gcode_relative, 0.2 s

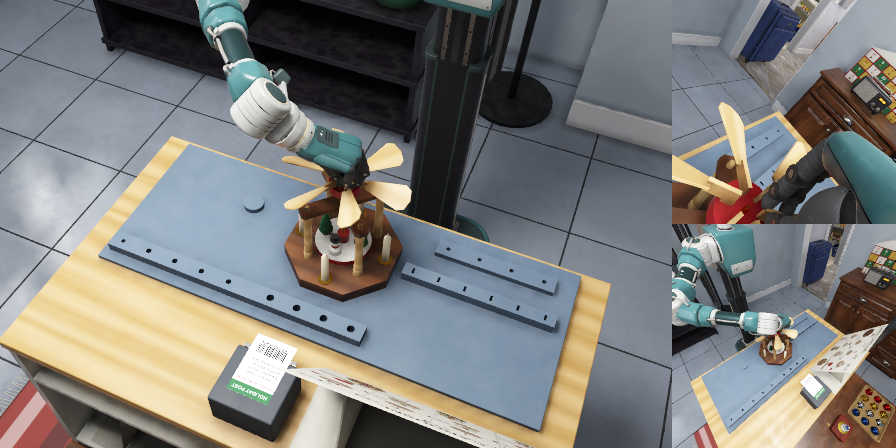R 513 -34 1049, -8 13 -99, -37 91 15, 0, tips 16 38 124, 26 51 126, 7 53 125, -10 43 56, -22 42 51. Base. Camera 1282 280 1948, -58 -25 -78, -41 91 1

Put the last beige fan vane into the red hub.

G91 G1 X-0.4 Y0.1 Z-0.5 A-0.2 B0.1 C0.0 S0.0
M100 (thumb) -2.1 -11.9 3.3
M100 (index) 2.5 7.3 2.3
M100 (middle) 0.4 5.6 2.1
